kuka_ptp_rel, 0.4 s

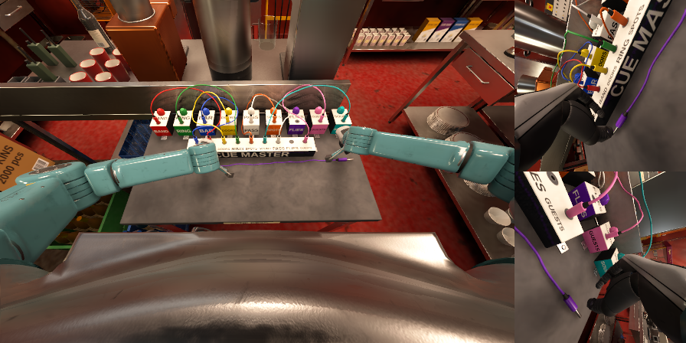R joints 61 52 -93 100 16 -69 60, 489 -342 64, 3 -46 -89, 100 6 0, 13, tips 15 27 124, 16 67 125, 6 43 74. L joints 47 35 -82 108 6 -95 63, 432 205 64, 1 46 -89, -100 2 0, 12, tips 15 -27 124, 15 -66 125, 6 -43 74. Torso joints 453. Base. Head 0 62. Camera 93 0 610, 47 0 -88, 0 -100 0

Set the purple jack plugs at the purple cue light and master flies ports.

R: PTP_REL {A1 -2.90, A2 -6.89, A3 -6.06, A4 -3.70, A5 -9.92, A6 -9.89, A7 1.73}
R: GRIP(13.4)
L: PTP_REL {A1 0.44, A2 -7.94, A3 -7.63, A4 -11.29, A5 -6.18, A6 -3.62, A7 -2.46}
SET_torso({t1 1.1})
